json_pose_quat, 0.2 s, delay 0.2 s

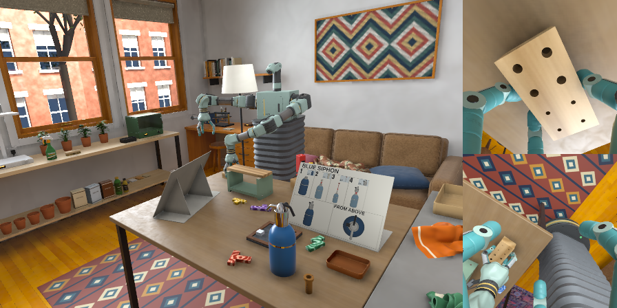R 419 -391 298, 2 1 -100, -100 5 -2, 100, tips 0 -58 147, 51 29 146, -51 29 146. L 463 -136 29, 1 0 -100, 98 -21 1, 53, tips 0 53 146, 19 -17 143, -17 -18 143. Base. Camera 2078 1041 705, -78 -57 -26, -57 82 -7
{"right": {"position": [0.419, -0.391, 0.298], "rotation": [0.011, -0.688, 0.725, -0.007], "gripper": 0.100, "thumb": [0.000, -0.058, 0.147], "index": [0.051, 0.029, 0.146], "middle": [-0.051, 0.029, 0.146]}, "left": {"position": [0.463, -0.136, 0.029], "rotation": [0.001, 0.777, 0.630, 0.004], "gripper": 0.053, "thumb": [0.000, 0.053, 0.146], "index": [0.019, -0.017, 0.143], "middle": [-0.017, -0.018, 0.143]}, "base": [0.000, 0.000, 0.000]}

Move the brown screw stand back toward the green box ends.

{"right": {"gripper": 0.101, "thumb": [0.000, -0.059, 0.146], "index": [0.050, 0.029, 0.146], "middle": [-0.051, 0.030, 0.147]}, "left": {"position": [0.463, -0.136, 0.028], "rotation": [0.001, 0.777, 0.630, 0.003], "gripper": 0.073, "thumb": [0.000, 0.062, 0.146], "index": [0.034, -0.024, 0.145], "middle": [-0.032, -0.023, 0.145]}}
